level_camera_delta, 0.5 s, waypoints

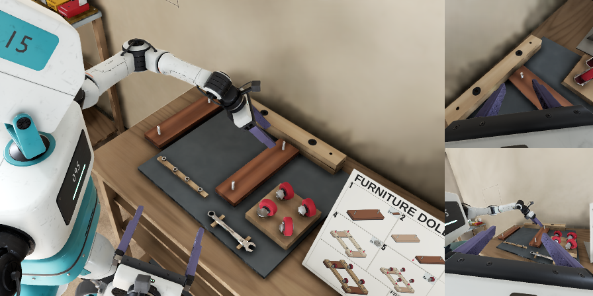R -108 821 550, 19 7 98, 93 29 -20, 128. L 150 980 989, 60 79 7, 11 0 -99, 74. Base. Camera 1076, 1 73 69, 100 -1 0

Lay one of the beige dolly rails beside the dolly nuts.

R500500500 L522482578499570492494
